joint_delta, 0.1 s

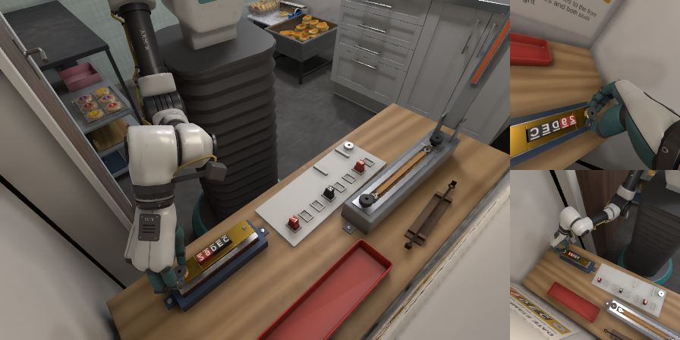R joints 26 7 90 -12 -84 31, 554 -329 79, 0 1 -100, 83 -56 0, 20, tips 15 30 124, 24 67 125, 7 64 125, -10 43 56, -22 42 51. Torso joints 396. Base. Camera 819 -276 551, -62 28 -73, 48 88 -8

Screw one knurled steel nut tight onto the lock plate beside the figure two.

R551444399322438736485t500511497i500498500m500490496r500500500l501499501 B500500500
